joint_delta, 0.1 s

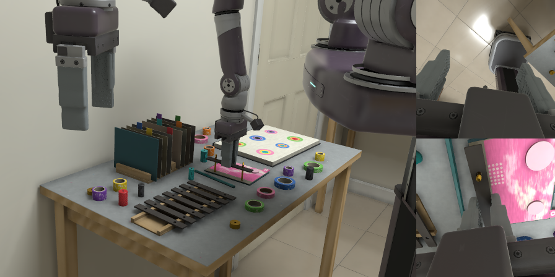R joints 29 59 34 100 -1 -13 1, 293 -317 49, 0 0 -100, -49 -87 0, 17. L joints 20 30 9 93 0 48 -20, 466 339 361, 0 0 -100, 0 -100 0, 94. Torso joints 881. Base. Camera 284 873 515, 6 -95 -32, -99 -8 6

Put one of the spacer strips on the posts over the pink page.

R501511501490500498499483 B500500500
